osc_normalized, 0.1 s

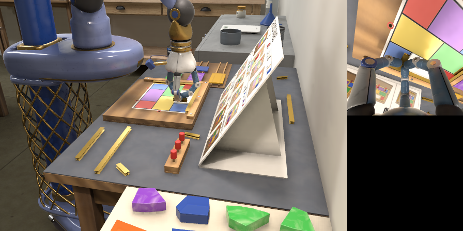R 440 -194 38, -1 0 -100, 0 100 0, 4, tips 0 -16 133, 5 3 133, -7 4 133. Base. Camera 665 -1079 435, -24 86 -45, 97 26 -2

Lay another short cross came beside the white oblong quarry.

[-0.002, 0.000, -0.032, 0.000, 0.000, -0.005, 1.00, 0.000, 0.000, 0.000, 0.000, 0.000, 0.000, 0.000, 0.000, 0.000, 0.000, 0.000, 0.000]
